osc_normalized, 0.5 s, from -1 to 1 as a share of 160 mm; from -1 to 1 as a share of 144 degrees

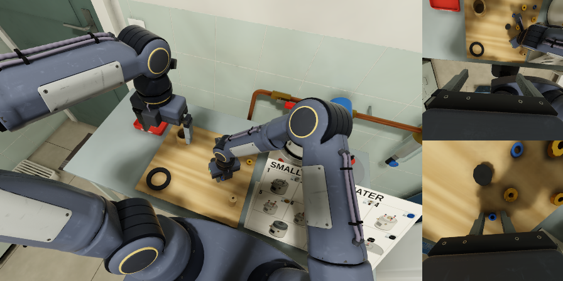R 390 100 20, 0 0 -100, 63 -77 0, 36. L 301 239 382, 0 0 -100, 0 -100 0, 110. Base. Head 20 56. Camera 40 26 810, 53 19 -83, 34 -94 0

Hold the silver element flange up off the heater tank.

[0.036, -0.053, 0.290, -0.001, 0.000, -0.021, -0.26, 0.000, 0.000, 0.000, 0.000, 0.000, 0.000, -1.00, 0.000, 0.000, 0.000, 0.000, 0.000]
